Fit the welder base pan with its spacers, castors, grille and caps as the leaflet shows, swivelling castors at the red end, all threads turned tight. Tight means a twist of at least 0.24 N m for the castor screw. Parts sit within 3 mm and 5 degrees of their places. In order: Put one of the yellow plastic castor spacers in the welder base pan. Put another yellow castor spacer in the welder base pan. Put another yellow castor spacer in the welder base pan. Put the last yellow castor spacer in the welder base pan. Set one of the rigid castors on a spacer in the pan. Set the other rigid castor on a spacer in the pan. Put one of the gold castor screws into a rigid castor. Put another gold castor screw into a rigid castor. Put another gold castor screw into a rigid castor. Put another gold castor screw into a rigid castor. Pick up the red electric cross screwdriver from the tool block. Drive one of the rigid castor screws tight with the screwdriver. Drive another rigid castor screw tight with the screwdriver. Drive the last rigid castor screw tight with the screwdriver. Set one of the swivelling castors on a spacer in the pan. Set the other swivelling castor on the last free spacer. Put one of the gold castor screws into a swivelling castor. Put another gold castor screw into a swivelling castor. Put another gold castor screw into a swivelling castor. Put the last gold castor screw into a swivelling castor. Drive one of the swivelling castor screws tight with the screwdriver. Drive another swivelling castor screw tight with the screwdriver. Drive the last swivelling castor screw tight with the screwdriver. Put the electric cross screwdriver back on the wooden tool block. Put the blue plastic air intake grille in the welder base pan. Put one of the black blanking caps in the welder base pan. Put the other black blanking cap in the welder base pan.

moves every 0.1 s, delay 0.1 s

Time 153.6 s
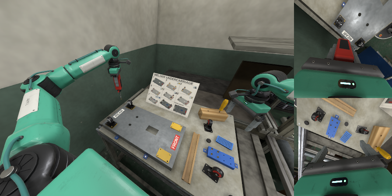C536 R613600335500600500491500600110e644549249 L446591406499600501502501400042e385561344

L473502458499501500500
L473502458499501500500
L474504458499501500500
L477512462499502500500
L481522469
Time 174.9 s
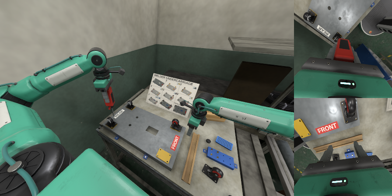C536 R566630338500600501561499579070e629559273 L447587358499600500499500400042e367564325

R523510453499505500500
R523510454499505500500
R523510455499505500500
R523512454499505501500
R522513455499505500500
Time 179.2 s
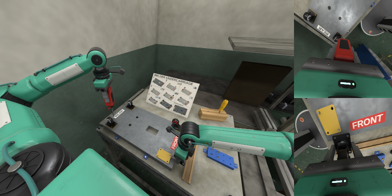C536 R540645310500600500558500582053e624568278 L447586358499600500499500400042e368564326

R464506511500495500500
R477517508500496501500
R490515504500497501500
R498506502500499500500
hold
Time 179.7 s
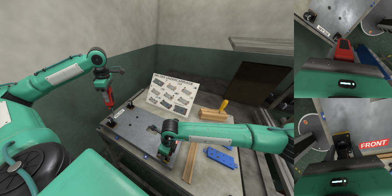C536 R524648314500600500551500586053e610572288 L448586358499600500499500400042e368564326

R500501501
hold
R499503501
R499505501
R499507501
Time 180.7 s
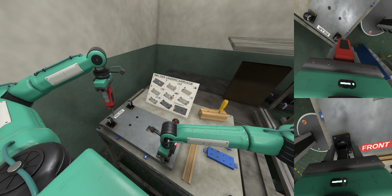C536 R524651314500600500551500586053e609574288 L448586358499600501499500400042e368564326

R500507501
R500501501
hold
hold
hold
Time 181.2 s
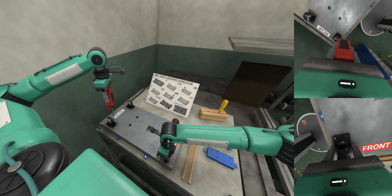C536 R524652314500600500551500586053e609575288 L448586358499600500499500400042e368564326

hold
hold
R500501501500500500513
hold
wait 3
R500493502
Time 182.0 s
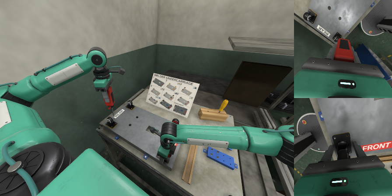C536 R524652314500600500551500586066e609575288 L448586358499600501499501400042e368564326

R500482502
R499469502
R499460501
R509459502500502500500
R523465503501505501500
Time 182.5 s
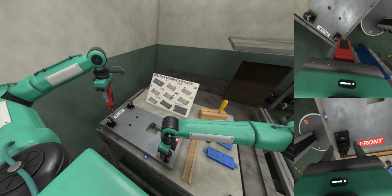C536 R524640314500600500551500586066e610568288 L448586358499600501499500400042e368564326

R537476504501508501500
R547486504501509501460
R552494504501509501460
R552497504501508501460
R552500504501508500472
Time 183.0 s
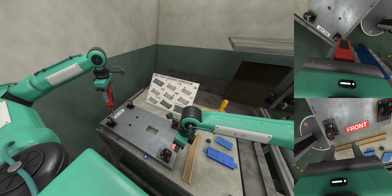C536 R543628316498600503562499578046e626561275 L448586358499600500499500400042e368564326

R552502504501508500500e530496462
R552505504501508501500 Le500500501
R552508505501508501500
R552511504501508501500
R551515503501508501500
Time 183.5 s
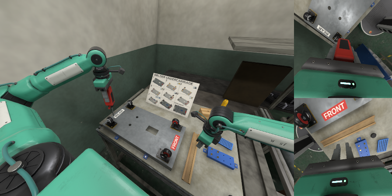C536 R571629318497600506573498569018e641561257 L447586358499600501499501400042e368564326

R550517504501509501500
R548519504501508501500
R547522504501508501500
R547524504501508501500
R538527504501508501500
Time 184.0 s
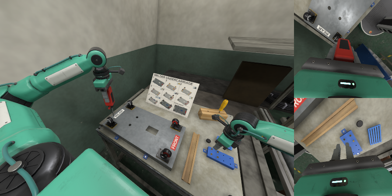C536 R596638319495600508582499557018e649567241 L447586358499600501499500400042e367564326

R523529504501507501500
R509523504
R502511503500502500500
hold
hold
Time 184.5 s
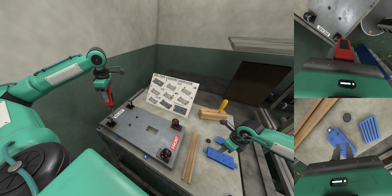C536 R607649321494599509587500549018e650572237 L447586359499600501499501400042e367564325

R500501501
hold
R500503501
R500510501
R500517501
R499522501e500505499
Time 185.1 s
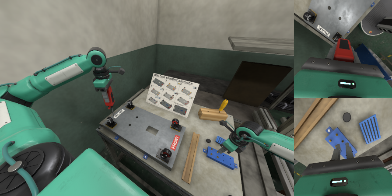C536 R608651321495599510587500549018e651573237 L447586359499600501499501400042e367564326

R499521501
R499512501
hold
R500501501
R500501501500500499482
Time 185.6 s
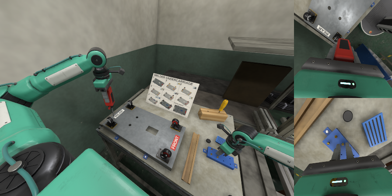C536 R607658321494599509587500549018e650576238 L447586358499600501499500400042e367564325

hold
hold
hold
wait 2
R500489502
R498476503
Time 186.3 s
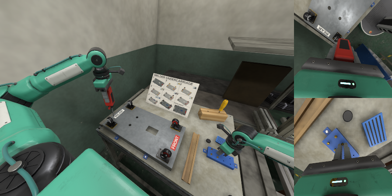C536 R607657321495599510587499549008e650576238 L447586358499600501499500400042e367564325

R488467509500505500500
R476468515500510500500
R464474522500512500500
R458481526500511500500
R455485528500511500500e482492537
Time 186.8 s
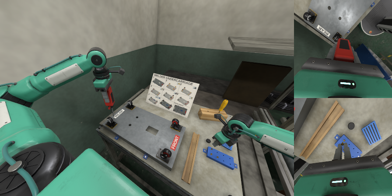C536 R596642327496599511593499537008e648570244 L447586359499600501499501400042e367564326

R456486528500511500500e478491539
R455485528500512500500
R455484528500512500500
R455486527500511500500
R456488527500511500500
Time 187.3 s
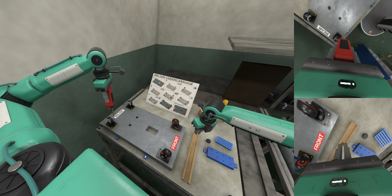C536 R573634341499599510599499517008e635567265 L447586358499600501499501400042e367564325

R460496527501512500500
R466508525501512500500
R480523517501508500500
R493533510
R500532506e497513502
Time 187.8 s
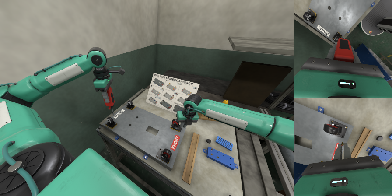C536 R557637351501599511600499499008e621568281 L447586358499600500499500400042e368564325

R501525504
R499514503
hold
hold
hold
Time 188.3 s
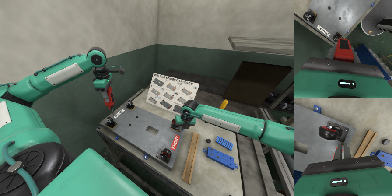C536 R557645353501599512600500499008e619573282 L447586358499600501499501400042e368564326

hold
R500504502499500500500
R500506503
R499507504
R499506504
R499506503
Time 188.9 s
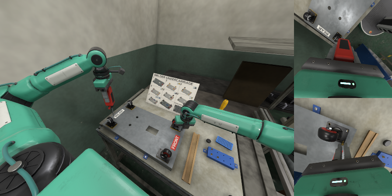C536 R557647353500599511600500499008e618574282 L447586358499600501499501400042e368564325

R500507501
R500507501
R500507501
R500507501
R500508501
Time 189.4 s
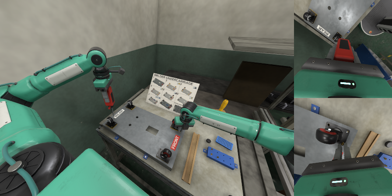C536 R557650354501599511600500499008e617575282 L447586358499600501499501400042e368564326

R500508501
R500501501
hold
hold
hold
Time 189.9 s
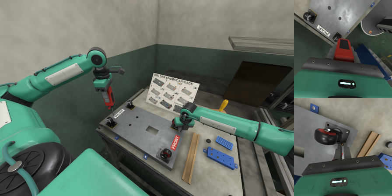C536 R557651354500599511600500499008e617576282 L447586358499600500499500400042e368564326

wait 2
R500501501500500500510
R499501501500500500505
hold
R499493500
R500483498
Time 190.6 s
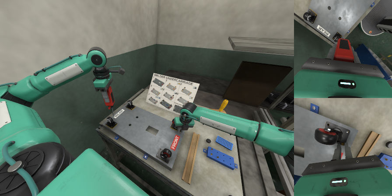C536 R557651354500599511600500499013e617576282 L447586358499600501499501400042e368564326

R500471497
R500463495
R508466489
R520479480
R532496472
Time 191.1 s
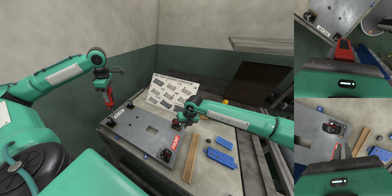C536 R558636350501599512600500499013e621568280 L447586358499600500499500400042e368564325

R538508468499500500504
R539515467
R539517468
R539517468e530502457
R539517467e528502455
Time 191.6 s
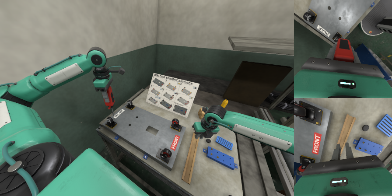C536 R578639333501599511600499499017e637569262 L447586358499600500499500400042e368564326

R539516467e526504453
R539517467e524504451
R537516469e519503455
R532514473e516502458
R521509483
